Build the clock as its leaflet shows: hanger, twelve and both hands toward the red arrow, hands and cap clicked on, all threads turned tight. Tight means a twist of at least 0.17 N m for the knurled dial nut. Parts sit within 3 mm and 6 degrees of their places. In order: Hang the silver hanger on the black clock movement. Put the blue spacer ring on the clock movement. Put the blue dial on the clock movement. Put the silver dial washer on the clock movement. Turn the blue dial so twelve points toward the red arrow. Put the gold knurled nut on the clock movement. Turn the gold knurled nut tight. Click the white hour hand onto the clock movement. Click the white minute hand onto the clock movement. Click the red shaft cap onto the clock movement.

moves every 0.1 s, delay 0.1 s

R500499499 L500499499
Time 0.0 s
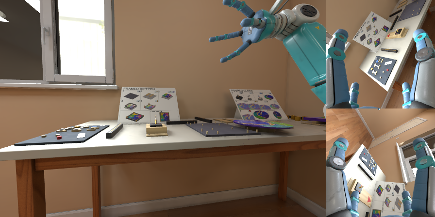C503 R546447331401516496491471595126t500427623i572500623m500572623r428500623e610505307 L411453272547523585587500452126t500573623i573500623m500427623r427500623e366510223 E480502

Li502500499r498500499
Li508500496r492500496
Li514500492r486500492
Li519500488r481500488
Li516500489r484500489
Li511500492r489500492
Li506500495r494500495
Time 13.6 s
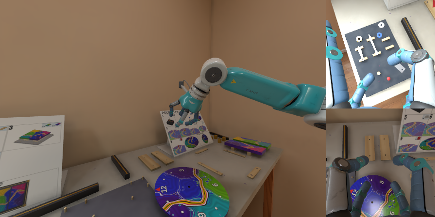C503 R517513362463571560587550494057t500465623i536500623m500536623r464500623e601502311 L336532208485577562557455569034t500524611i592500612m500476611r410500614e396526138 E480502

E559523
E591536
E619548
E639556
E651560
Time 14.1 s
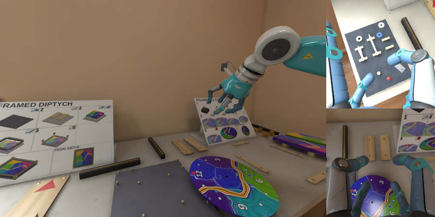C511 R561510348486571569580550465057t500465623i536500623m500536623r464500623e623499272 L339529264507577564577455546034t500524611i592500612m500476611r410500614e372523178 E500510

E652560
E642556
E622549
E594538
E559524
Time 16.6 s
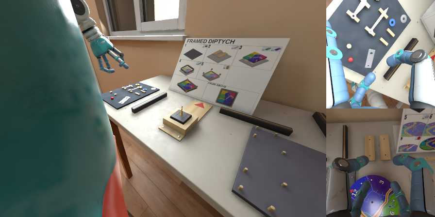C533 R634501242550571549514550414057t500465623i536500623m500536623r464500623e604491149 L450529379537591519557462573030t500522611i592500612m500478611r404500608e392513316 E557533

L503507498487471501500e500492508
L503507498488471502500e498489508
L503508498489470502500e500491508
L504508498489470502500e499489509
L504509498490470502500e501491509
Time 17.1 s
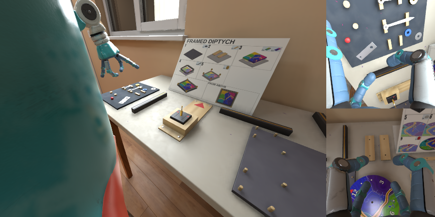C533 R634502242550571549514550414057t500465623i536500623m500536623r464500623e604491149 L452535377525596513509484598030t500522611i592500612m500478611r404500608e392509320 E557533

L503509498491470503500e504496508
L503510498491470504500e502492509
L503511498492469504500e504493510
L503512498493469504500e506499508
L504513498494469504500e504494509
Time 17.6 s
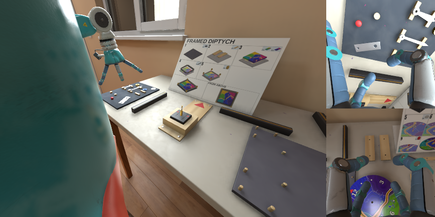C533 R634501242550571549514550414057t500465623i536500623m500536623r464500623e604491149 L453541376513599507453500589030t500522611i592500612m500478611r404500608e393504326 E557533

L503516498494469505500e505495509
L503519497495470505500
L503522498497475504500
L503524498497480504500
L502518498498487502500
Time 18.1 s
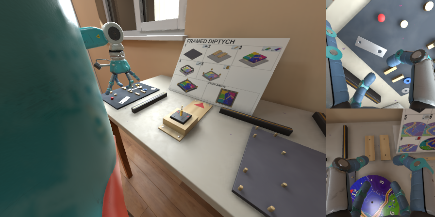C533 R634501242550571549514550414057t500465623i536500623m500536623r464500623e604491149 L455551375502600502414501551030t500522611i592500612m500478611r404500608e397506329 E557533

L500511499500494501500
L500505499
hold
hold
hold
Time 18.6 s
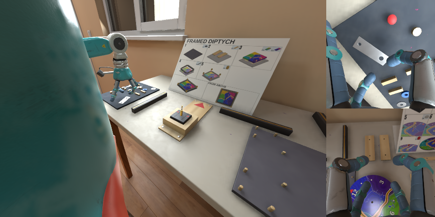C533 R634501242550571549514550414057t500465623i536500623m500536623r464500623e604491149 L456557375500600500408500540030t500522611i592500612m500478611r404500608e399509329 E557533

L499501500
L499505500
L499510500
L499512500
L499510500
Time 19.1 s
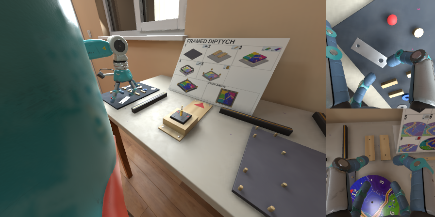C533 R634502242550571549514550414057t500465623i536500623m500536623r464500623e604491149 L456561375500600500408500540030t500522611i592500612m500478611r404500608e399510328 E557533

L499506500
L500503500
hold
hold
hold
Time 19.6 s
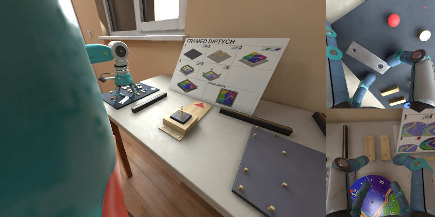C533 R634502242550571549514550414057t500465623i536500623m500536623r464500623e604491149 L456564375500600500408500540030t500522611i592500612m500478611r404500608e400511328 E557533

hold
L499500500
hold
L499500499
L500500499
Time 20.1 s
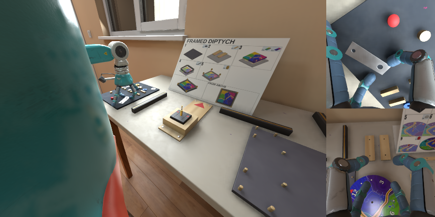C533 R634502242550571549514550414057t500465623i536500623m500536623r464500623e604491149 L455564375500600500408500540030t500522611i592500612m500478611r404500608e400511328 E557533

L500500500
L500500500
hold
hold
L499500500t500495500m500504500
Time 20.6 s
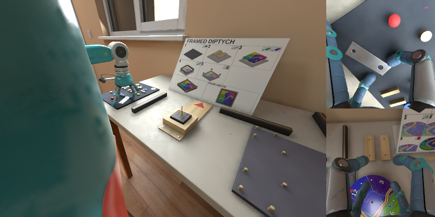C533 R634502242550571549514550414057t500465623i536500623m500536623r464500623e604491149 L456564375500600500408500540030t500522611i592500612m500479611r404500608e400511328 E557533

hold
L499501500t500495500m500504500
Lt500496500m500504500
Lm500504501
Lt500502501m500500501
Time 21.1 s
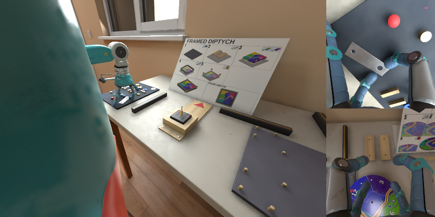C533 R634502242550571549514550414057t500465623i536500623m500536623r464500623e604491149 L455564375500600500408500540020t500516611i593500612m500483610r404500608e400511328 E557533

Lt500498498i503500498m500505497r501500501
Lt500494495i501500500m500510493r504500504
Lt500490494i497500502m500515491r505500504
Li494500505m500514491r505500504
Li494500505r505500504
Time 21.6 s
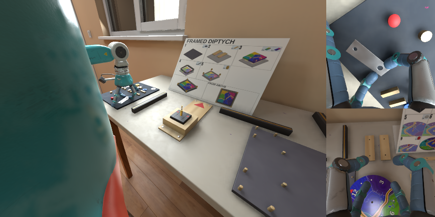C533 R634502242550571549514550414057t500465623i536500623m500536623r464500623e604491149 L456564375500600500408500540019t500516610i593500612m500484610r406500610e400511328 E557533

Li494500504r505500504
L500502500i494500504r505500504
hold
hold
L500498500
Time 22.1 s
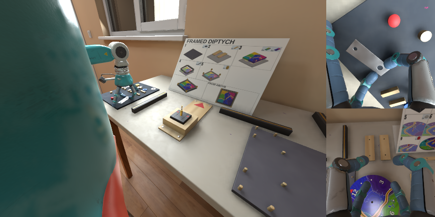C533 R634502242550571550514550414057t500465623i536500623m500536623r464500623e604491149 L456564375500600500408500540019t500516611i591500613m500484611r407500612e400511328 E557533

L500496500
L500491499500501500500i494500504r505500504
L502484497500503500500i494500504r506500504
L508475494500509500500i494500503r506500504
L513469490500515500500i494500503
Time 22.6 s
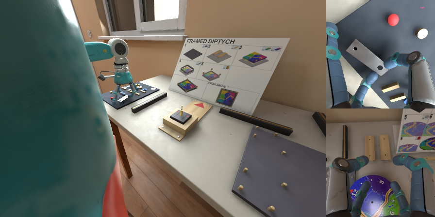C533 R634501242550571549514550414057t500465623i536500623m500536623r464500623e604491149 L456559374500600500410500543019t500516611i584500618m500484611r414500616e399508330 E557533

L517469487500522499500i495500503r504500503e499478513
L519473485499528499500i494500503r504500502e500472516
L520479484499531500500
L520483485500531500500i497500501r500500499
L519487485500531500500r501500501
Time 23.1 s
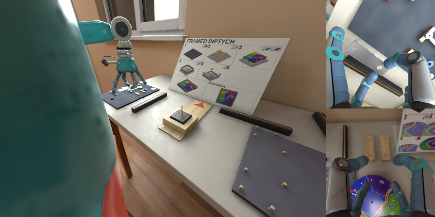C533 R634501242550571549514550414057t500465623i536500623m500536623r464500623e604491149 L465546367500600500436500577019t500516611i577500621m500484611r420500620e400498336 E557533

L518489485500531500500i499500500r503500501
L518491485499531499500
L518491486499531499500r501500500
L518492486500531500500r502500501
L518493486500531500500
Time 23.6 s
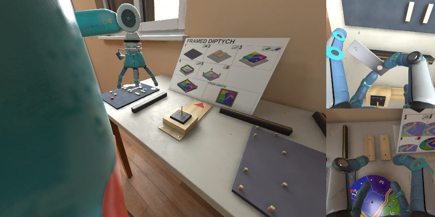C533 R634501242550571549514550414057t500465623i536500623m500536623r464500623e604491149 L475541359500600500490500599019t500516611i575500622m500484611r423500621e405493342 E557533

L517494486499531499500
L517495486499531499500
L517496486500530499500
L518496486500530500500
L518496486500531500500e520504509
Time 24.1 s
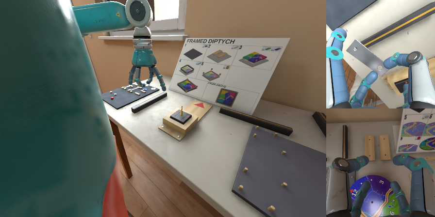C533 R634501242550571549514550414057t500465623i536500623m500536623r464500623e604491149 L485538351500600500547500588019t500516611i575500622m500484611r424500622e413491347 E557533

L518496486500531499500e519507507
L517497485499531499500e519506507
L517498485499531500500e520504508
L518499486500531500500e522497509
L518499486500531499500e521497508
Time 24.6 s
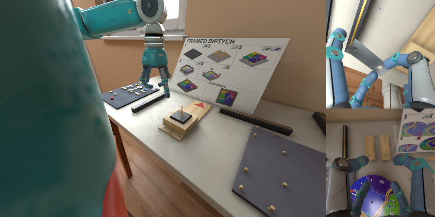C533 R634501242550571549514550414057t500465623i536500623m500536623r464500623e604491149 L495537343500600500589500546019t500516611i575500622m500484611r424500622e424493352 E557533

L517499486500531499500
L517499485500531499500
L518499485500531500500
L519501485500531500500e525499506
L519502484499531500500e525498505
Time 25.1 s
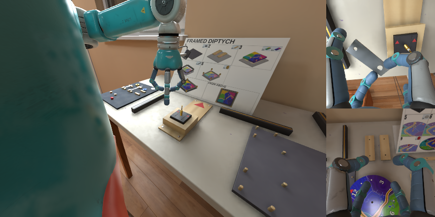C533 R634501242550571549514550414057t500465623i536500623m500536623r464500623e604491149 L506538335500600500598500482019t500516611i575500622m500484611r424500622e439494356 E557533

L519502484499530500500
L518505485500527499500
L517507486500522499500
L512506490500515500500
L506504494500508500500
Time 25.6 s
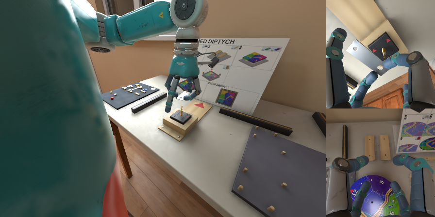C533 R634502242550571549514550414057t500465623i536500623m500536623r464500623e604491149 L515541327500600500580500440019t500516611i575500622m500484611r424500622e449498356 E557533

L501502497
hold
hold
L500499500
hold
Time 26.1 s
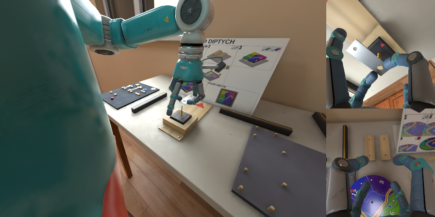C533 R634502242550571549514550414057t500465623i536500623m500536623r464500623e604491149 L517542326500600500575500434019t500516611i575500622m500484611r424500622e452499356 E557533

L498500500
L497502501500501500500
L496504501
L496507500
L497509500
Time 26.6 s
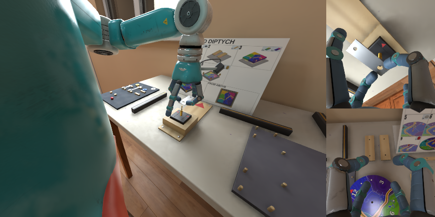C533 R634502242550571549514550414057t500465623i536500623m500536623r464500623e604491149 L516544326500600500575500434019t500516611i575500622m500484611r424500622e451499356 E557533

L499509500
L500507499
L500505499
hold
hold
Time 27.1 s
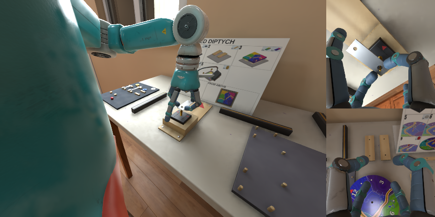C533 R634502242550571549514550414057t500465623i536500623m500536623r464500623e604491149 L516548326500600500575500434019t500516611i575500622m500484611r424500622e449501355 E557533

hold
L499499500
L498499500
L498501499
L499502499
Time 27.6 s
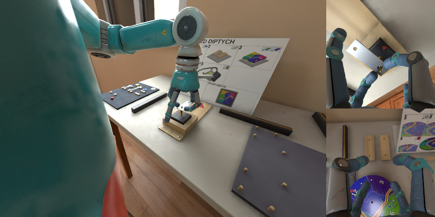C533 R634502242550571549514550414057t500465623i536500623m500536623r464500623e604491149 L516549326500600500575500434019t500516611i575500622m500484611r424500622e449501355 E557533

L499504499t500490492m500514492
L499504500
L499504500
L500504499
L499505499t500492494m500516489
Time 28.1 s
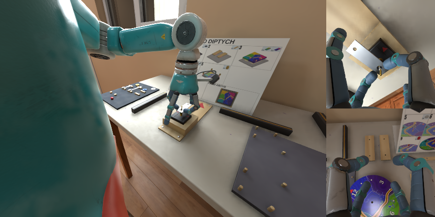C533 R634502242550571549514550414057t500465623i536500623m500536623r464500623e604491149 L516551326500600500575500433019t500515610i575500622m500483612r424500622e449502355 E557533

L499506500t500494497
L499498500t500496500m500517486
Lt500497503m500518486
hold
hold
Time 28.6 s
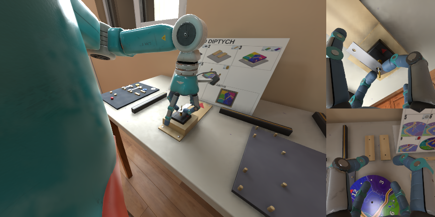C533 R634502242550571549514550414057t500465623i536500623m500536623r464500623e604491149 L516551326500600500575500433018t500513608i575500622m500482613r424500622e449502354 E557533

Lt500494497m500517486
hold
hold
L499499500
L499497500
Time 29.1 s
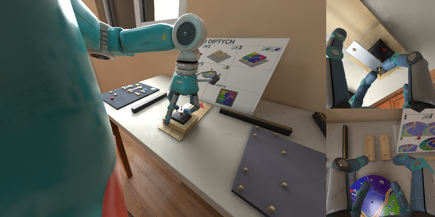C533 R634502242550571549514550414057t500465623i536500623m500536623r464500623e604491149 L516551326500600500575500434018t500515609i575500622m500483612r424500622e449502354 E557533

hold
hold
hold
L499498499500501500500t500493495i501500500m500514490
L499499499500505500500t500495498i503500499m500509494r499500499
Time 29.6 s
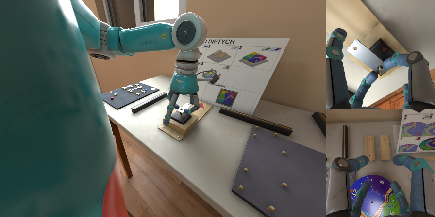C533 R634502242550571549514550414057t500465623i536500623m500536623r464500623e604491149 L516551326500600500575500433019t500516611i575500622m500484610r424500622e449502355 E557533

L499500499500506500500t500498499i506500497m500506496r495500497
L500502499i508500496r492500496
L500503500i508500495r491500495
L499504500t500497498i507500496m500505497r493500496
L499503499i505500497r495500497
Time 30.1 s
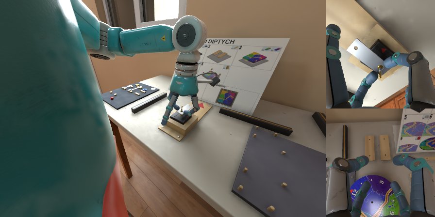C533 R634502242550571549514550414057t500465623i536500623m500536623r464500623e604491149 L516552326500600500571500429019t500517612i583500618m500485610r416500618e449502354 E557533

L499503499
L499504500
L500504500
L500503499
L499503499t500496497i501500499
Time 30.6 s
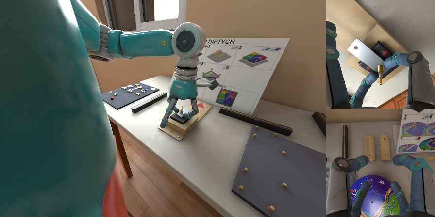C533 R634502242550571549514550414057t500465623i536500623m500536623r464500623e604491149 L516555326500600500571500429019t500517612i587500616m500485610r412500615e449503354 E557533

L499503500t500494496i500500501m500506497
L500503500
L500503500i497500502m500508495r501500501
L499499500t500494497i499500500m500510494r502500501
L499498500
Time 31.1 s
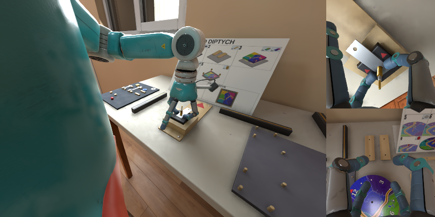C533 R634502242550571550514550414057t500465623i536500623m500536623r464500623e604491149 L516556326500600500571500429019t500516610i586500617m500484610r412500616e449504354 E557533

Lt500493496i498500501m500512493r501500500
Li495500503r503500502
Lt500491495m500513492r505500503
Lt500491494i494500503m500514491r506500503
L499499500500499500500
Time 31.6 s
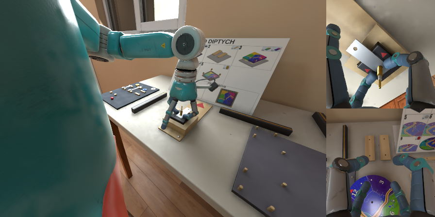C533 R634502242550571549514550414057t500465623i536500623m500536623r464500623e604491149 L516556326500600500571500429019t500516611i582500619m500484611r417500618e448504354 E557533

L499499500500496500500t500490494i496500502m500515490r504500502
L500499500500495500500i497500502r504500502
L500500500500496500500
hold
L499501500
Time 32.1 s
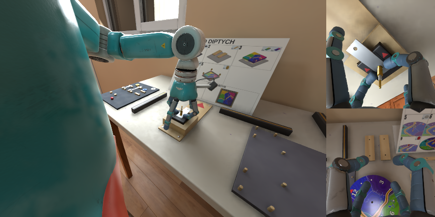C533 R634502242550571549514550414057t500465623i536500623m500536623r464500623e604491149 L516556326500600499575500434019t500516611i577500621m500484611r423500621e448504354 E557533

hold
L500499500
hold
hold
hold
hold
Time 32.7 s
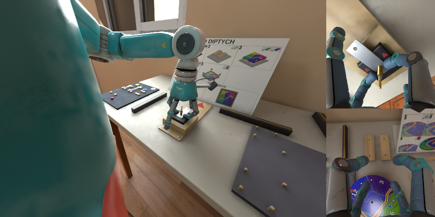C533 R634502242550571549514550414057t500465623i536500623m500536623r464500623e604491149 L516556326500600500575500434019t500516611i577500622m500484611r424500621e448504354 E557533

hold
Lt500492494i499500500m500513491
Lt500496498m500506497
L499499500t500501500i501500500m500499500
Lt500502500i501500500m500498500
Lt500504500m500496500
Lt500505500m500495500
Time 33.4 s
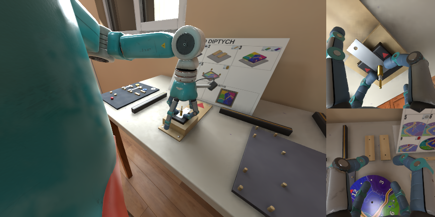C533 R634502242550571549514550414057t500465623i536500623m500536623r464500623e604491149 L516556326500600500575500434020t500517611i577500622m500483611r424500621e448504354 E557533

hold
Lt500503500m500498500
Li507500496r493500496
Li513500492r487500492
Li514500491r486500492
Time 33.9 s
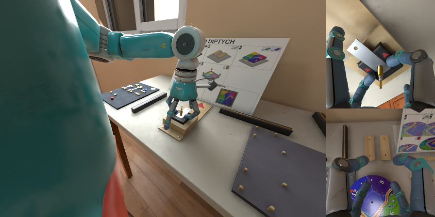C533 R634502242550571549514550414057t500465623i536500623m500536623r464500623e604491149 L516556326500600500575500434029t500522611i580500620m500479611r421500620e448504354 E557533

L499496499i512500491r487500492
L499491499i508500493r491500493
L500485500i506500495
L500479500t500501500m500498500r497500498
L498476503r498500498
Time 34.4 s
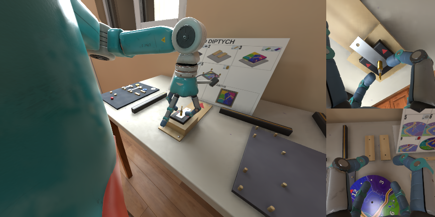C533 R634502242550571549514550414057t500465623i536500623m500536623r464500623e604491149 L516551326500600500575500434030t500522611i595500609m500479611r407500612e449503354 E557533

L495475507500498500500r497500497
L489478518500494500500t500501500r498500498
L483483529500491500500
L478488538500487500500
L475492542500484500500
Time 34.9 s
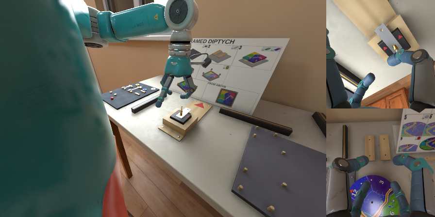C533 R634502242550571549514550414057t500465623i536500623m500536623r464500623e604491149 L510541336500600500581500442033t500523611i596500608m500477611r404500609e443494357 E557533

L474496544500483500500
L474498545501482500500
L474499546501482500500
L474501545500482500500
L474503545500482500500
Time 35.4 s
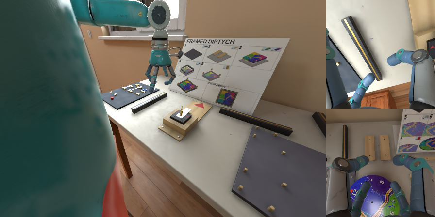C533 R634502242550571549514550414057t500465623i536500623m500536623r464500623e604491149 L497540361500600500596500472033t500523611i596500608m500477611r404500609e425480355 E557533

L474505545501482500500
L474507544501482500500
L475510543500482500500
L476514542500484500500
L476519540500485501500
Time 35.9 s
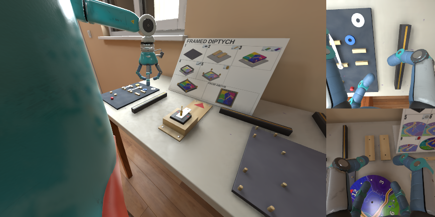C533 R634502242550571549514550414057t500465623i536500623m500536623r464500623e604491149 L483544386500600500600500506033t500523611i596500608m500477611r404500609e420476353 E557533

L480523533501488500500
L485524525501492500500
L490519515501496500500
L496511507500498500500
L498505502
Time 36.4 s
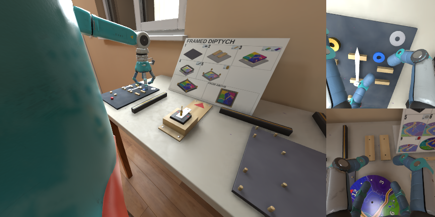C533 R634502242550571549514550414057t500465623i536500623m500536623r464500623e604491149 L475556400500600499597500523033t500523611i596500608m500477611r404500609e422485353 E557533

hold
hold
hold
L500501499
L499505499
L499510499
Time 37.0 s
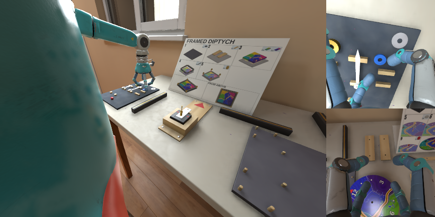C533 R634502242550571549514550414057t500465623i536500623m500536623r464500623e604491149 L475558401500600500597500523033t500523611i596500608m500477611r404500609e423486353 E557533

L499512499
L500511499
L499507499
L499503500
hold
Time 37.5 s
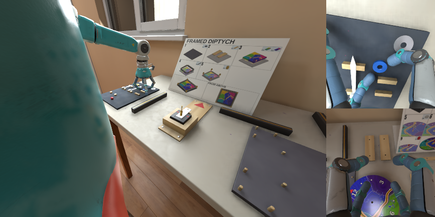C533 R634502242550571549514550414057t500465623i536500623m500536623r464500623e604491149 L475563400500600499597500523033t500523611i596500608m500477611r404500609e423488353 E557533

hold
hold
L500499499
hold
L500500499
L500501500
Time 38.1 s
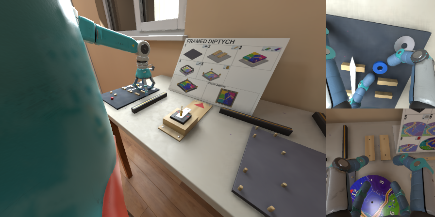C533 R634502242550571549514550414057t500465623i536500623m500536623r464500623e604491149 L475564400500600500597500523033t500523611i596500608m500477611r404500609e423489353 E557533

L499501500t500495500m500505500
hold
hold
Lt500497500m500505500
L500500500t500497500m500505500
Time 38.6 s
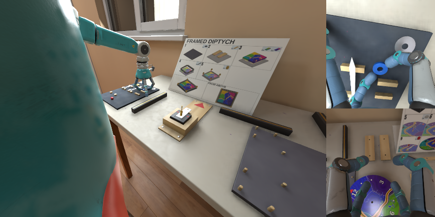C533 R634502242550571549514550414057t500465623i536500623m500536623r464500623e604491149 L474564400500600500597500523023t500518611i596500608m500482611r404500609e424489353 E557533

Lt500497500m500505500
Lt500501500m500501500
L499501499t500499499i499500501m500503498r501500501
Lt500498498i495500504m500505497r504500504
Lm500504497r505500504
